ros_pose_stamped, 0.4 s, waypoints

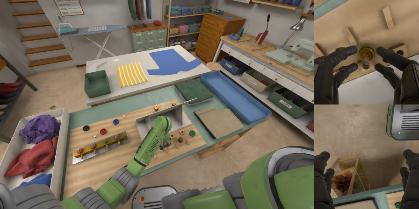R 106 -497 158, 0 0 -100, 0 100 0, 126, tips 18 -74 147, 18 74 147, -18 74 147, -18 -74 147. L 410 -70 57, 0 0 -100, 19 98 0, 32, tips 18 24 147, 18 -24 147, -18 -25 146, -18 25 146. Base. Camera 109 -10 825, 64 -6 -76, -10 -99 0
right_pose: {position: {x: 0.1063, y: -0.4972, z: 0.1582}, orientation: {x: 0.000, y: -1.000, z: -0.001, w: 0.001}}
right_gripper: {position: 0.1261}
right_thumb: {thumb_x: 0.0184, thumb_y: -0.0739, thumb_z: 0.1467}
right_index: {index_x: 0.0184, index_y: 0.0737, index_z: 0.1467}
right_middle: {middle_x: -0.0184, middle_y: 0.0737, middle_z: 0.1467}
right_ring: {ring_x: -0.0184, ring_y: -0.0737, ring_z: 0.1467}
left_pose: {position: {x: 0.4104, y: -0.0700, z: 0.0574}, orientation: {x: -0.096, y: -0.995, z: -0.002, w: 0.002}}
left_gripper: {position: 0.0324}
left_thumb: {thumb_x: 0.0183, thumb_y: 0.0239, thumb_z: 0.1466}
left_index: {index_x: 0.0184, index_y: -0.0244, index_z: 0.1465}
left_middle: {middle_x: -0.0184, middle_y: -0.0246, middle_z: 0.1465}
left_ring: {ring_x: -0.0184, ring_y: 0.0246, ring_z: 0.1464}
base: {forward: 0.0000, left: 0.0000, turn_left: 0.000}

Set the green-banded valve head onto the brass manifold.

right_pose: {position: {x: 0.1062, y: -0.4973, z: 0.1581}, orientation: {x: 0.000, y: -1.000, z: 0.000, w: 0.001}}
right_index: {index_x: 0.0184, index_y: 0.0736, index_z: 0.1467}
right_middle: {middle_x: -0.0184, middle_y: 0.0736, middle_z: 0.1467}
right_ring: {ring_x: -0.0184, ring_y: -0.0736, ring_z: 0.1467}
left_pose: {position: {x: 0.4100, y: -0.0700, z: 0.0357}, orientation: {x: -0.096, y: -0.995, z: -0.001, w: 0.000}}
left_gripper: {position: 0.0322}
left_thumb: {thumb_x: 0.0183, thumb_y: 0.0241, thumb_z: 0.1466}
left_index: {index_x: 0.0184, index_y: -0.0241, index_z: 0.1466}
left_middle: {middle_x: -0.0184, middle_y: -0.0249, middle_z: 0.1466}
left_ring: {ring_x: -0.0184, ring_y: 0.0249, ring_z: 0.1466}
base: {forward: 0.0002, left: -0.0001, turn_left: 0.000}
